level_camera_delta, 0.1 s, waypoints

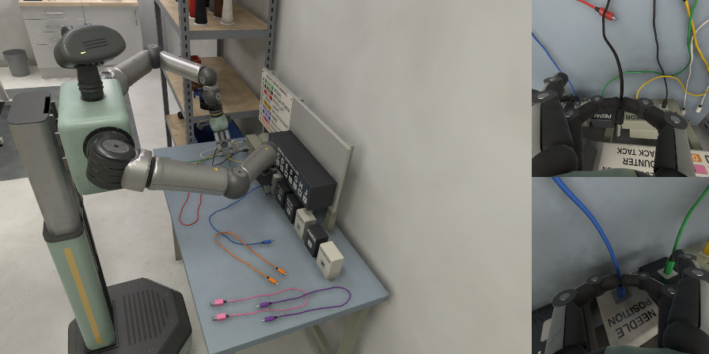R 66 985 1293, 6 89 45, -33 -41 85, 0, tips 0 -10 128, 23 78 145, 0 7 130, -23 84 143. L -122 855 1409, 23 97 -4, -21 9 97, 0, tips 0 10 129, 23 -78 145, 0 -7 131, -23 -77 145. Base. Camera 1020, 4 59 81, 100 -8 0

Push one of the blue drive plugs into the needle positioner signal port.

R514498505501502499500t500513491i500501499m500479485r500505497 L501500500499500500500t500487491m500521484 B500500500
